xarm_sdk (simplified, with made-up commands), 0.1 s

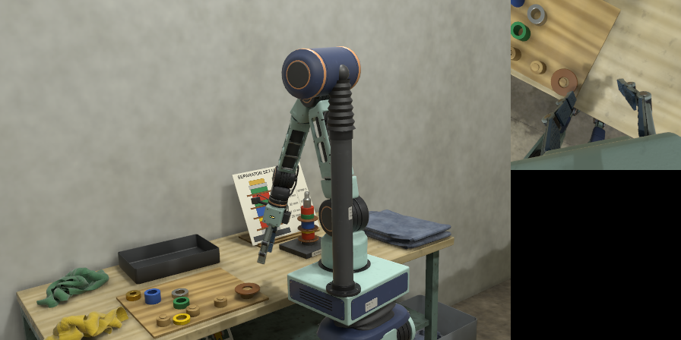R 392 -17 986, 22 15 -96, 57 -83 1, 95. Base. Camera -942 1148 1674, 74 -63 -22, -66 -75 -5
arm.set_servo_cartesian([391.9, -16.5, 985.6, 179.6, -15.6, 34.5])
arm.set_gripper_position(586)
base.move(0.0, 0.0, 0.0)

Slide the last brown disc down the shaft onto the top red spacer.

arm.set_servo_cartesian([379.6, 33.9, 967.6, 180.3, -14.7, 40.3])
base.move(0.0, 0.2, 0.0)
